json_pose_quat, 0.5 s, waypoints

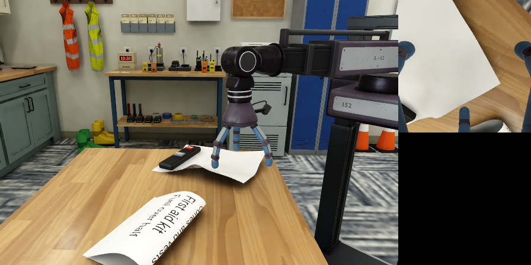R 578 -159 959, -2 5 -100, 68 73 3, 138, tips 0 -77 146, 67 39 147, -67 38 146. Camera 1148 289 1260, -65 -69 -31, -73 68 1
{"arm": {"position": [0.578, -0.159, 0.959], "rotation": [0.018, -0.366, -0.930, -0.021], "gripper": 0.138, "thumb": [0.000, -0.077, 0.146], "index": [0.067, 0.039, 0.147], "middle": [-0.067, 0.038, 0.146]}}

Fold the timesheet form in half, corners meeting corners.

{"arm": {"position": [0.576, -0.172, 0.958], "rotation": [0.017, -0.462, -0.887, -0.016], "thumb": [0.000, -0.076, 0.147], "index": [0.067, 0.039, 0.146]}}
